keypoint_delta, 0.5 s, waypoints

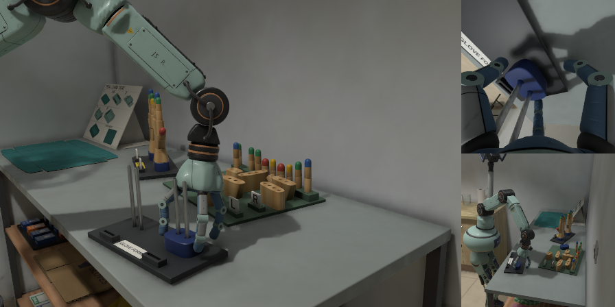R -84 334 755, -16 97 -16, 95 11 -28, 100, tips 0 -62 147, 47 27 147, -50 30 147. Base. Camera 372, -1 22 97, 100 3 0

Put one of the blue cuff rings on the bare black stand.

R501488501496499501504501499t500503500i502502500m499501500 B500500500
